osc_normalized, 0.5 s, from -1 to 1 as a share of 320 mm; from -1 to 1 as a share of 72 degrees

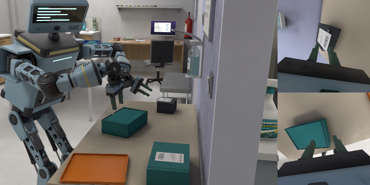R 617 -136 186, 0 20 -98, -1 -98 -20, 56. L 565 365 116, 88 15 -45, -44 -6 -89, 30. Base. Camera 1361 -1399 672, -43 86 -28, 89 45 1

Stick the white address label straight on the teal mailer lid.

[0.000, 0.000, 0.000, 0.000, 0.000, 0.000, -0.02, 0.096, 0.017, -0.104, 0.024, -0.169, -0.004, 0.45, 0.000, 0.000, 0.000]
